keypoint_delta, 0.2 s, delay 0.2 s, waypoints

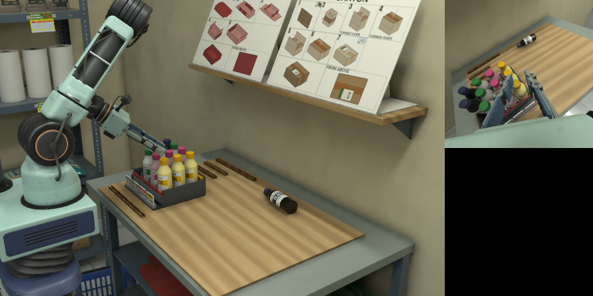R -204 516 1427, 78 61 14, 18 0 -98, 32. Base. Camera 726, 0 34 94, 100 1 0

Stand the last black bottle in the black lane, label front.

R501500500499501499499501499 B500448500
